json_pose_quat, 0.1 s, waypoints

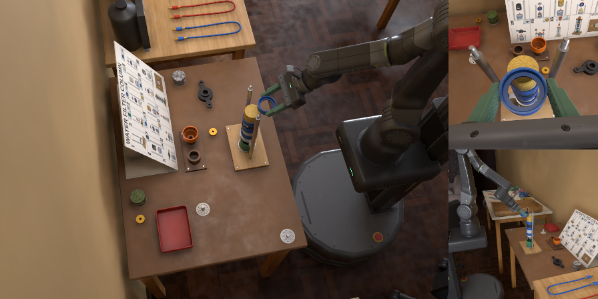R 453 -148 298, 73 0 -68, 0 -100 0, 59. Base. Camera 768 539 1499, -11 -42 -90, -98 19 3
{"arm": {"position": [0.453, -0.148, 0.298], "rotation": [0.001, 0.917, -0.002, 0.398], "gripper": 0.059}, "base": [0.000, 0.000, 0.000]}

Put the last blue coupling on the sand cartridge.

{"arm": {"position": [0.494, -0.147, 0.296], "rotation": [0.000, 0.918, 0.001, 0.398], "gripper": 0.048}}
